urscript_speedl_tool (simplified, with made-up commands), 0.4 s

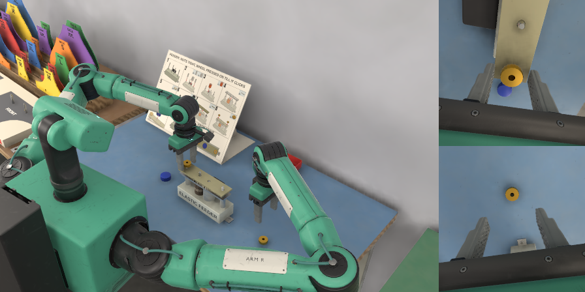R 140 939 949, 1 100 0, -68 1 -73, 63. L -105 936 1177, 0 100 0, -69 0 -73, 46. Base. Camera 1924, 0 59 81, 100 0 0

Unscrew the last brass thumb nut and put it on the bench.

right: speedl(in_tool([-0.002, 0.000, -0.001, 0.00, 0.00, 0.00]), a=5)
right: rq_move(109)
left: speedl(in_tool([0.000, 0.000, 0.002, 0.00, -0.01, 0.00]), a=5)
left: rq_move(242)
set_base([0.000, 0.000, 0.000])
